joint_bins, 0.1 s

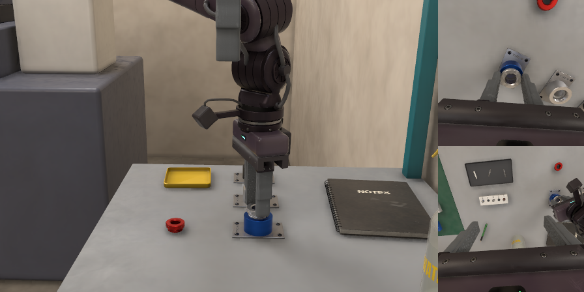R joints 133 4 -128 73 -72 50 152, 556 -59 1165, 0 0 -100, 0 100 0, 110. L joints 89 17 -108 59 -74 8 152, 598 139 900, 0 0 -100, -33 94 0, 35. Torso joints 770. Camera 565 -561 1217, -4 95 -31, 100 4 0

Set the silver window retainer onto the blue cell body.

128 128 128 128 128 128 128 255 128 127 127 126 129 129 122 67 128
